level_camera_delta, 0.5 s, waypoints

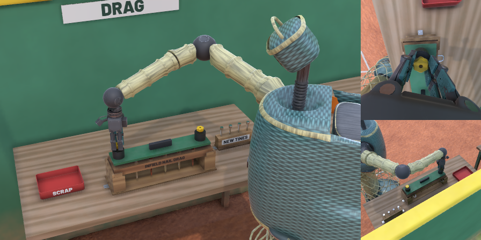R -283 1136 1719, 1 100 -1, -3 1 100, 32. Camera 2116, 0 51 86, 100 0 0

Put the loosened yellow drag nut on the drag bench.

R500479501500498500469
